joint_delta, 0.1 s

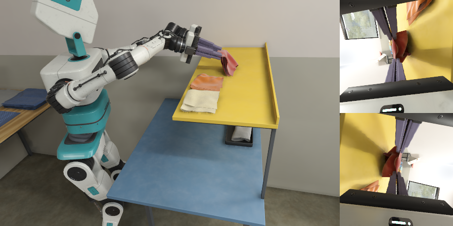R joints 116 12 -102 81 48 -67 -4, 709 -22 469, 94 -1 -35, 35 -7 93, 4. L joints 89 28 -63 84 50 -55 -53, 728 70 469, 86 -38 -35, -35 8 -94, 2. Torso joints 381. Base. Camera 497 -1097 841, -3 85 -52, 100 -2 -9

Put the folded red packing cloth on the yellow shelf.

R499504511514523490498496 L500512501519520473502498 B500500500
